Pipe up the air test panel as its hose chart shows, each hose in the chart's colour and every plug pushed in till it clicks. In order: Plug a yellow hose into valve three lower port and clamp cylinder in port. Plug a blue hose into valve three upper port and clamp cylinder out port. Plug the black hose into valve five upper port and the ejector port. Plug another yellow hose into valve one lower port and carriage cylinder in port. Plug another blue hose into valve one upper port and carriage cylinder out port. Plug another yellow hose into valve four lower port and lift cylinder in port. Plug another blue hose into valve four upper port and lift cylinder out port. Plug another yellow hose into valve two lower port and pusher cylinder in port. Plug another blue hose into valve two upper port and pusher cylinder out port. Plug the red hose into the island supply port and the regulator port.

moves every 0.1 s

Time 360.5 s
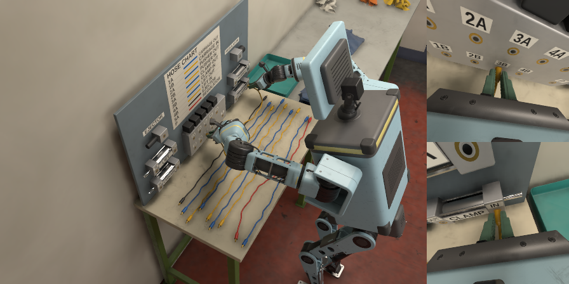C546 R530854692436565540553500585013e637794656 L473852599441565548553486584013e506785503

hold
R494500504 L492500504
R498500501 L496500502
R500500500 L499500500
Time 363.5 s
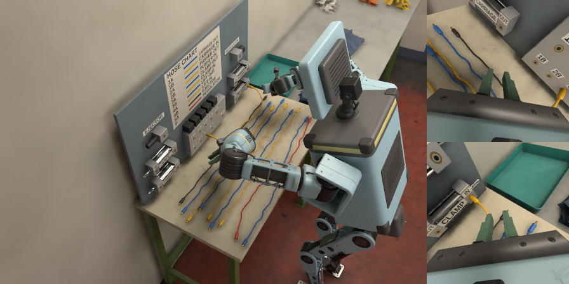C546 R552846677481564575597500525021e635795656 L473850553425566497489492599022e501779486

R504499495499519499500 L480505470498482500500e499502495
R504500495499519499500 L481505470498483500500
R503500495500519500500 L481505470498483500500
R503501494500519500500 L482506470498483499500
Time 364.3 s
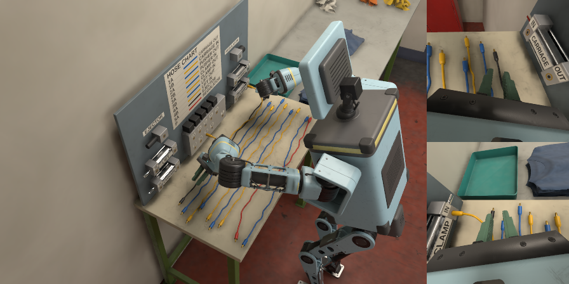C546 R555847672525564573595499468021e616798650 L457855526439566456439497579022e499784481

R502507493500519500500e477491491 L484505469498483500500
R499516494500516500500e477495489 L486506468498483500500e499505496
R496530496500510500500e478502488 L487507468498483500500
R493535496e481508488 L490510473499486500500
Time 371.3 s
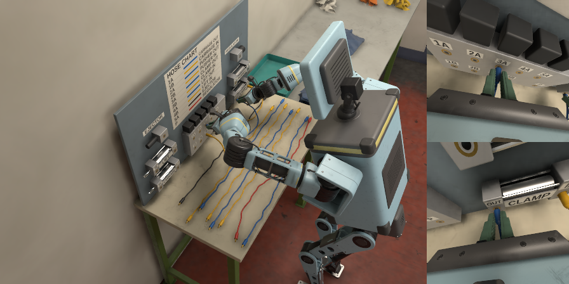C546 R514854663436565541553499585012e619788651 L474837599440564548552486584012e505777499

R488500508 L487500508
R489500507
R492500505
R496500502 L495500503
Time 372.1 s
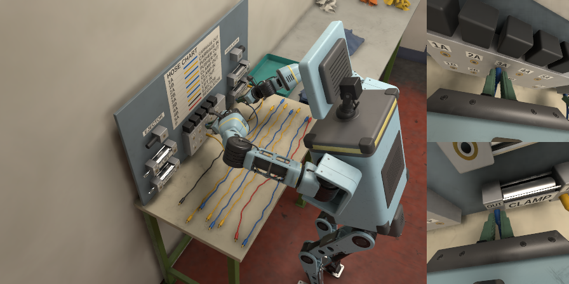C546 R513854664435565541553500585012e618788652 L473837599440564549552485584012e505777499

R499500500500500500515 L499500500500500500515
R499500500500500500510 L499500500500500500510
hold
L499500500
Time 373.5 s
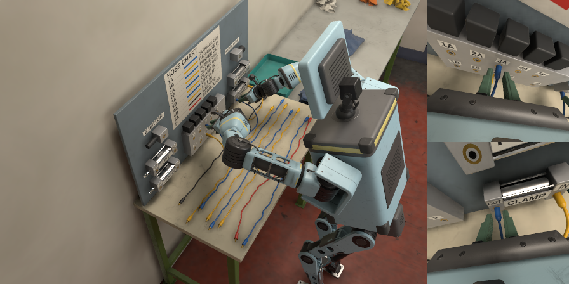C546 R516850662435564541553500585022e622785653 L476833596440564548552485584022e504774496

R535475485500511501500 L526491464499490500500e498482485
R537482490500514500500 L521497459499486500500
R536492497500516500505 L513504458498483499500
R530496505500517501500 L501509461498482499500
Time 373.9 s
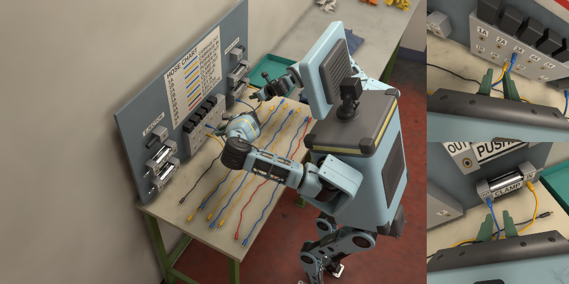C546 R532842657444564553569501573027e631782655 L486831580432564535535487593022e503769490

R525498509499518501497 L491512464498481500500
R522500511499519501500 L485514467497481500500
R520501512500519501500 L481514469497482499500
R519501512500519501500 L480514470498482499500
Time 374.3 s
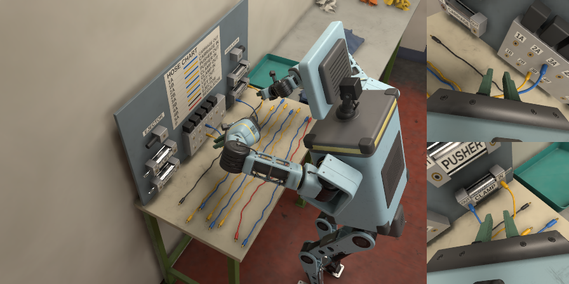C546 R542842662459563566586503551024e632783655 L480837565426565513508489599022e502772488

R518501512500519500500 L480515471498481500500e498508498
R517501512499519500500 L480515471498481500500e499507500
R516501512499519501500 L480514471498482500500
R515501513500519501500 L480514470498482500500
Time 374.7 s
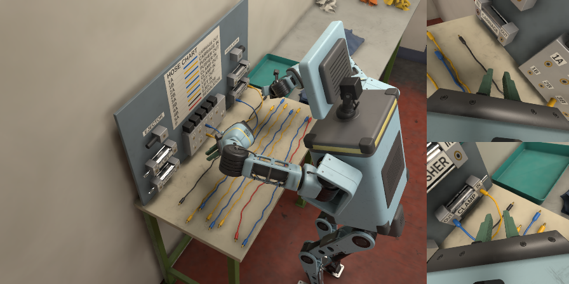C546 R550842667478563574597505524024e629784655 L471843552425566490480492598022e501776487

R513502512500519501500 L481514471498482500500
R511502513500519501500 L481514471498481500500
R508502514500519501500e487500497 L481514471499481500500
R503503514499519501500 L481514471499482500500
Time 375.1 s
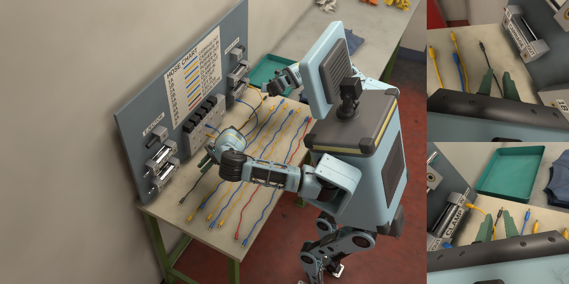C546 R555843673499563578600507495024e625785654 L463849539431566468453494588022e500781486

R498504515499519501500 L480513472498482499500e499511500
R493508516500518501500 L479512473498482499500e500510502
R490516516500517501500 L479512474498482500500e501512503
R489529511499512501500 L477512475498482500500e502514506
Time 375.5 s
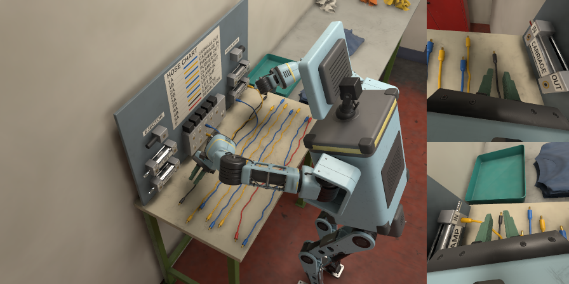C546 R552846680520563575594508468024e614788650 L454855527444565449431497572022e500786486

R490540505500506500500 L477512478498483500500
R495540500500502500500 L482516484499487500500
R497530497 L489517491500493501500
R499516498 L496511496500497501500
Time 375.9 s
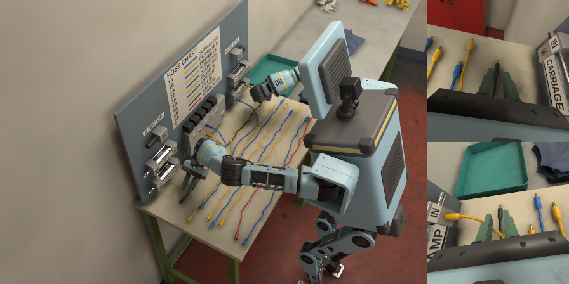C546 R549862681524564573592509462024e607797646 L446862519455564438418498557022e501794490

L499504499
hold
hold
R502505504 L497504496
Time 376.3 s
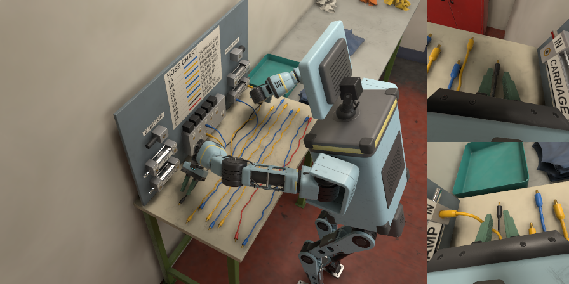C546 R549863681523564573592509463024e607798645 L446863519455564438418498557022e502795490

R503510509500499501500 L494509492
R504513512 L493512490
R504513513501499501500 L493512491
R503513510 L495512493
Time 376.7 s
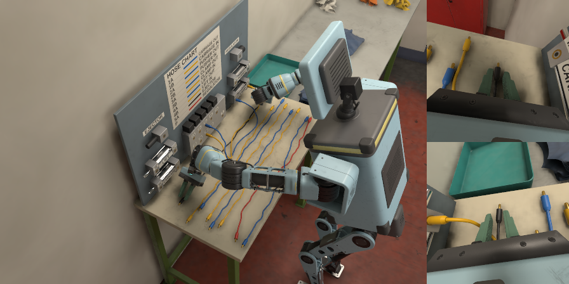C546 R551869686522563574593510464024e609800646 L443868515455564438418498556022e501798489

R502512506 L497511495
R500507503 L498505498
hold
hold
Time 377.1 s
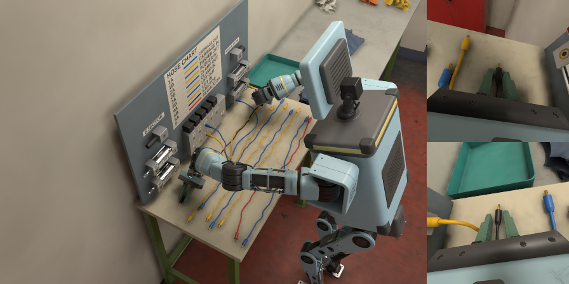C546 R551870687522563574593510464024e609802646 L443870514455564438418498557022e502799489

R500503501499500500476 L499501501500500500478
hold
L499501501
hold
hold
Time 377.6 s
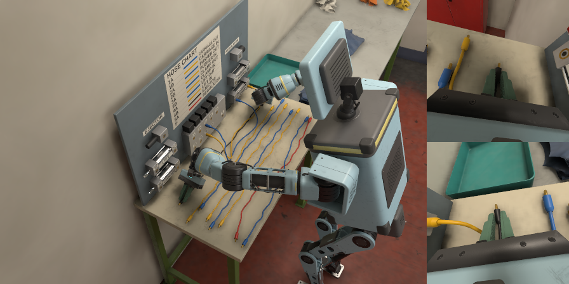C546 R552871687522564574593510464012e609802646 L443870514455564438417498556012e502799489

hold
R500491498 L501492504
R502479492500499500500 L504481507
R506464485501498500500e513476510 L509468511500502500500
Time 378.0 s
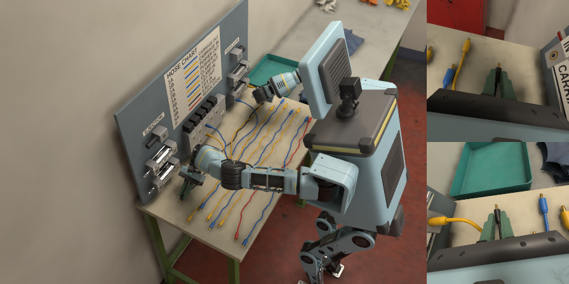C546 R552865684521564574593510465012e611799647 L444864516455564438418498557012e501797488

R509455479501496500500 L515463512500506499500e495472493
R505450477500492500500 L514464508500511499500e495468485
R499449478500489500500 L510468502500514500500
R496450478500488499500 L507473499499516500500
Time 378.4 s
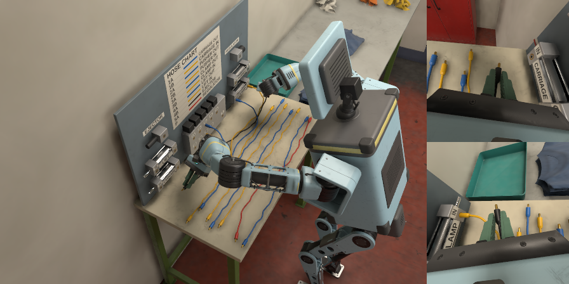C546 R554844675510563577597510478012e618787651 L449849519444564447430498571012e499784481

R495449477500487499500 L504471500499516500500
R495450477500486499500 L502471501500516499500
R494452476500486500500 L502471503500517499500
R489459473500485500500e504477498 L501470503500517500500
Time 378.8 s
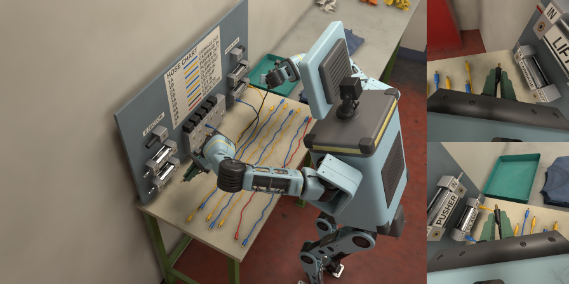C546 R551822664494564577599510499012e623777653 L450836519433564463450499587012e499775470

R483468469500483499500 L500470503500517500500
R477480467500482499500 L499471503500516500500e505479476
R473490466500482500500 L500471503500516500500
R471497466500482500500 L500470504499517500500
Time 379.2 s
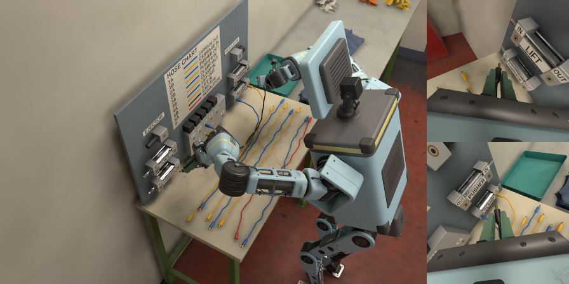C546 R540814649474564573596509526012e620771650 L450823521426564480473499596012e501766459

R470502464500481500500 L500471503499517500500
R469502463500481500500 L500470503500517500500
R469502464500481500500 L501470503500517500500
R469502464500481500500e483498492 L502470504500517500500
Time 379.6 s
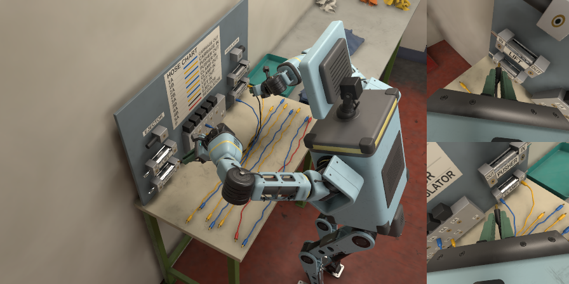C546 R527815633455564563585508552012e612771647 L451809522423563500499500600012e504762448

R469503464500481500500e483497491 L501470504500517499500
R467506466500481500500 L500470504500517500500
R465509470499482500500 L500471505501516500500
R461520478499483500500 L498476506500516499500
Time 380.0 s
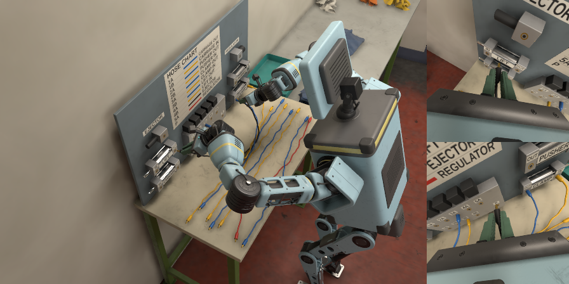C546 R512819619440564548567508574012e604772643 L451797524426564519524500597012e508760439

R457526487499484500500 L494476509500517500500
R459533496500487500500 L487483513500517500500e503497496
R464535502500490501500 L482488516500515500500
R475533505 L481494516500513501500
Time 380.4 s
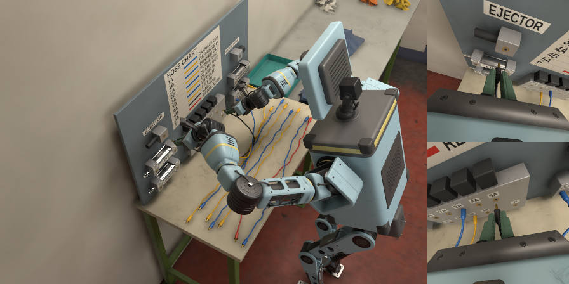C546 R495833617433564537553508584012e596781639 L445790530432564536547500589012e509759437

R486526506500498500500 L483497515500510501500
R494516504e496506497 L489500508500505500500
hold
hold
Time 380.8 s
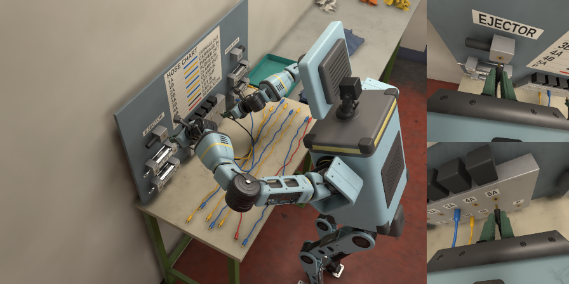C546 R493838618432564536552507585012e594784637 L441790533435564540553500585012e507760439

hold
L500501500
hold
hold
L500501500
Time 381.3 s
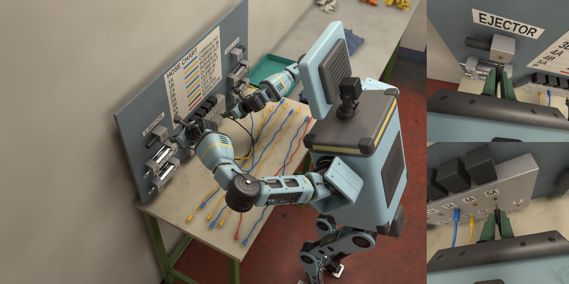C546 R493839618432564536552507585012e594784637 L441790533435564540552500585012e507760439

hold
hold
hold
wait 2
R496499503 L496499503
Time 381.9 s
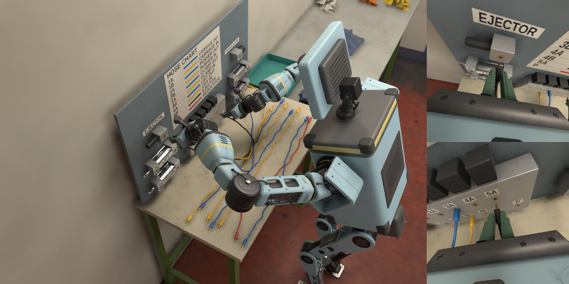C546 R493838618432564536553507585012e594784637 L441790533435564540552500585012e507760440

R492498506 L492498506
R490499507 L490498507
R490499507 L490499506
R490499506 L490500506
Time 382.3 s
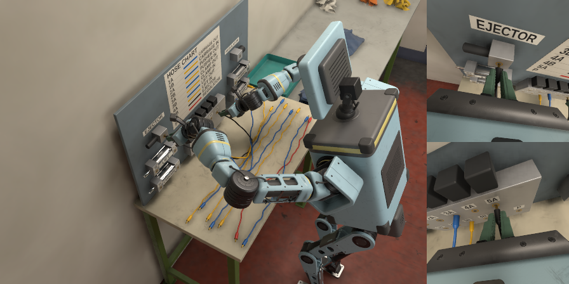C546 R489838621433565536552508585012e593785636 L437790535435564540552500585012e506760443

R490499507 L490500506
R489499508 L489500507
R488500508 L488500507
R488500508 L488500507
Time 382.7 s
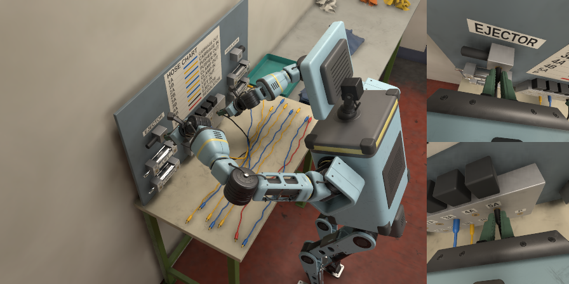C546 R487838622433565536553507585013e591785634 L435790537435565540552500585012e505760447

R492500506 L492500505
R496500503 L496500503
R500500501 L500500500
R500499500
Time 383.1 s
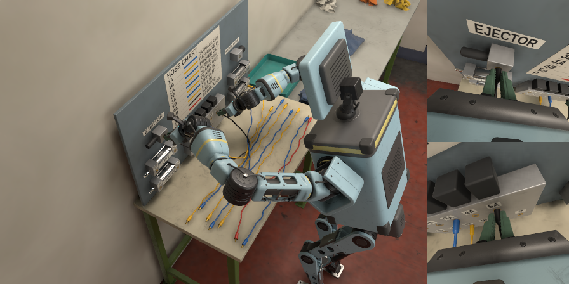C546 R487838622433565536552507585012e592785635 L435790537435565540552500585012e505760446

L500500500
hold
R500499501
R500499501500500501515 L500500500500501500515
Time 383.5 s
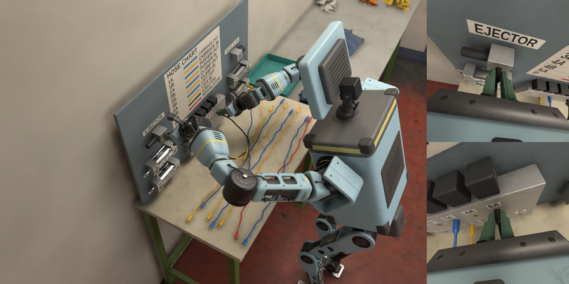C546 R487838622433565536552508585012e592785635 L435790537435564540553500585013e505760445

R500499501500501501509 L500500500500500500510
R499500501 L499500500
R499501500500500500500
L500500500
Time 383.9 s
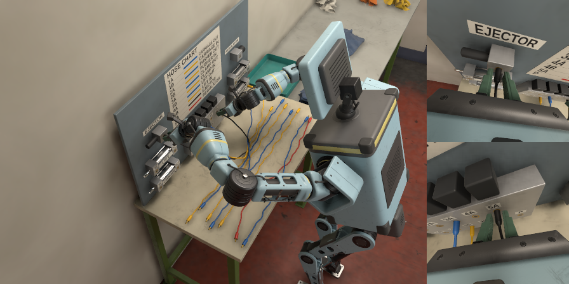C546 R487838623433564536553508584021e592785635 L435790537435564540552500585022e505760445

hold
R501499499 L500499500
L501498500
R503497499 L503497499
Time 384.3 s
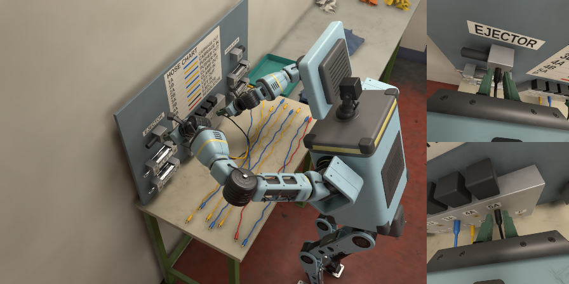C546 R487838622432564536553508585021e592785635 L435789537435564540552500585022e505760445

R509491495 L509492494e504495492
R517483491500501500500 L516486489500499500500e508490486
R529477486500504500500 L526486479500494500500
R539478484501508499500 L533493470500488500500
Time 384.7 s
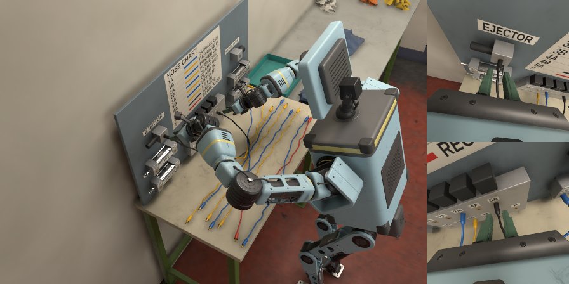C546 R497830618434564539556508582021e595781638 L444784530432564536547500588022e508757440

R545485490501512499500e512484507 L530501466500484500500
R547494499500515499500 L523510465500482499500
R541502509500517498500 L516518467500482499500
R534506517500519498500 L512523468499481500500
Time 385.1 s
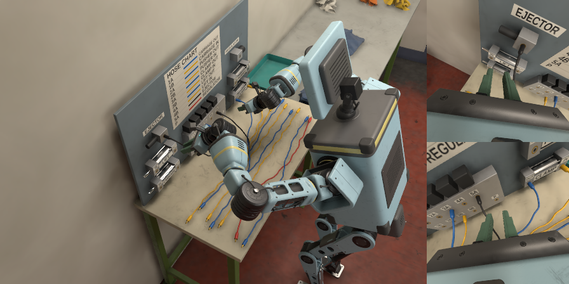C546 R515827619445565553573507568021e600777641 L454789515425564518523500597022e512758431

R529509522500520498500 L509526470499481500500
R526510525500520498500 L507528473500481499500
R524511526501519498500 L506530476500481499500
R522511526501519498500 L505531480499481500500
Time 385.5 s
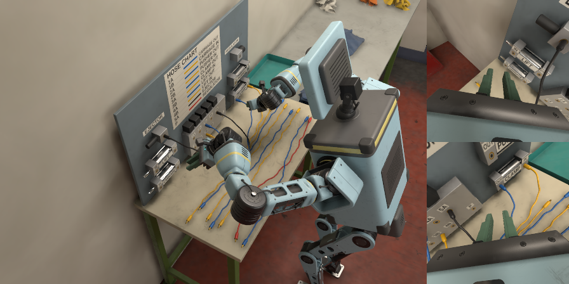C546 R527832629464565567590505544021e602779643 L457801504423564496494499600022e511762429

R522511525500520498500e502504502 L504531484499482500500
R523510525500520499500 L504532486500482499500
R523509525501519499500 L504533488500481499500
R523510525501519498500 L505534490499481500500
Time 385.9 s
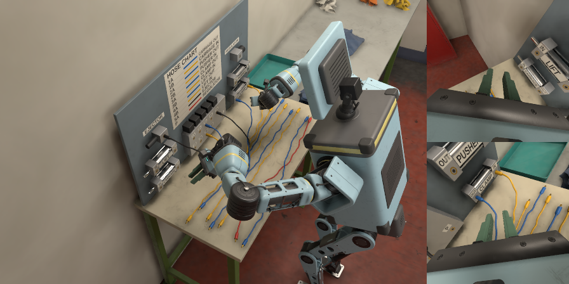C546 R536836641486565575599503516021e604781644 L459816498428564474466500594022e507765435

R522511524500519498500e502498501 L505534491499481500500
R523511523500520499500e502489500 L504534491500481500500
R523509523500519499500e501489499 L504534491500482500500
R523510522500519498500e501493500 L505534492500482500500
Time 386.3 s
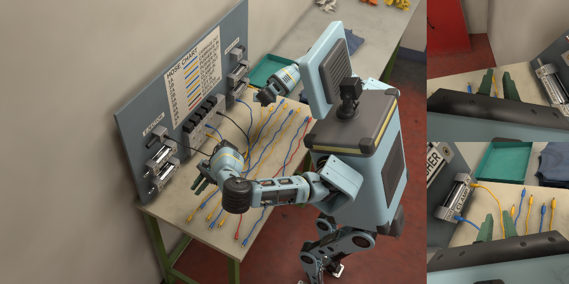C546 R547840651510565575599501486021e605779644 L461831494438564455441500581022e503770445

R524510521500519498500e501495500 L505534492500482500500e492515521
R525510520501519499500e504501502 L505534492500482500500e493516520
R524513519501518499500 L504533494500482500500e494518520
R521523515500516499500 L501536496500482499500e495520520
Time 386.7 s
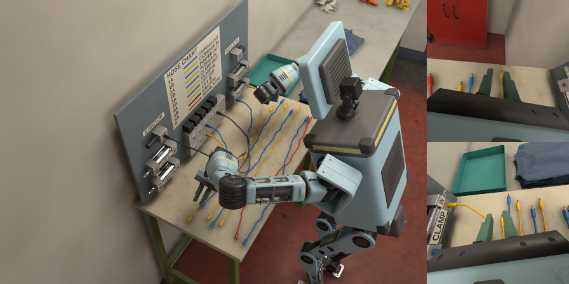C546 R557846660531564570591500459021e606780645 L463846491453564439421500561022e499777454

R508534507500510499500 L490536504500487500500
R495541499500504500500 L480534511500492500500
R490538490 L482533510500496500500
R489524487 L488525507
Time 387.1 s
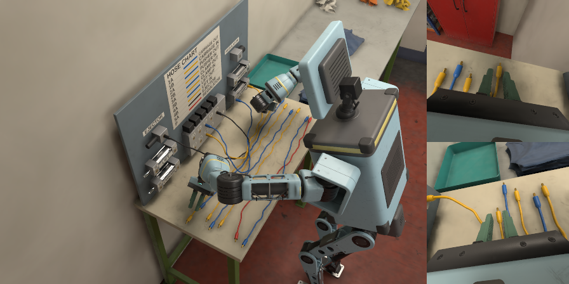C546 R556862659536564568588500453021e602790643 L456861495460564434414500552022e498787465

R493512491500500500500 L495513503
R498504497 L499504501
hold
R500500500
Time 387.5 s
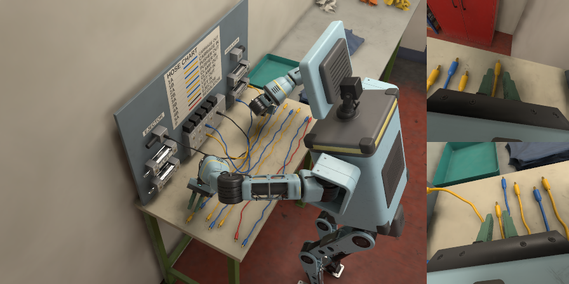C546 R555864657536564568588500453021e599792641 L455863495460564435415500552022e498789467

hold
hold
L500499499
hold
hold
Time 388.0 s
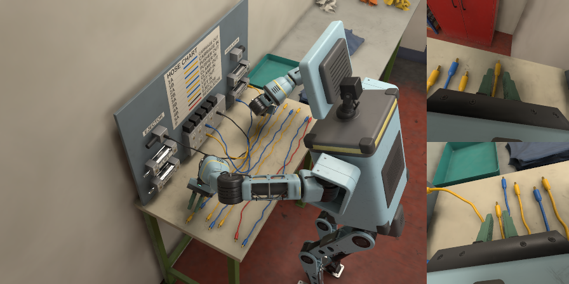C546 R555864657536564568588500453021e599792641 L455863495460564435415500552022e498789467

hold
R502505505 L497504496
R504510510 L494509492500499500500
R504513512500499500500 L492512489
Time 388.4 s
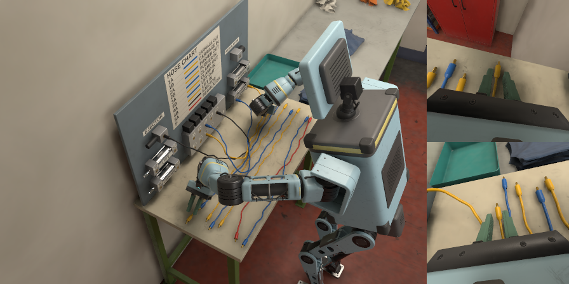C546 R556866660536564568588500453021e600793641 L454865493460564434414500551022e498790466

R504513511 L493513490500499500500
R504513509 L495512492
R503511506 L497510495
R502506503 L498506497
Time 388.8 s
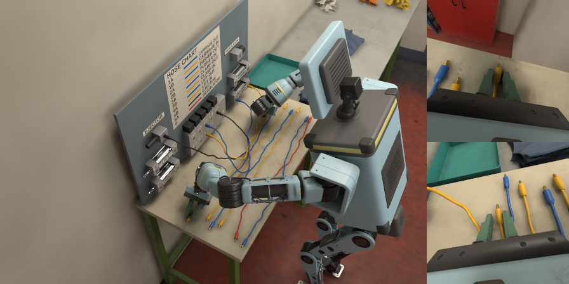C546 R557871663536564568589500454021e601796642 L452870490461564434414500551022e498793465

hold
hold
R501503501500500500479 L500502500500500500478
hold
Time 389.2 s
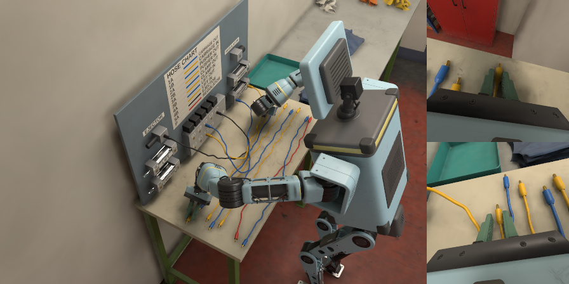C546 R557871663536563569589500454015e601796642 L452870490461564434414500551013e498794465

hold
hold
hold
hold
R499492499 L500493503
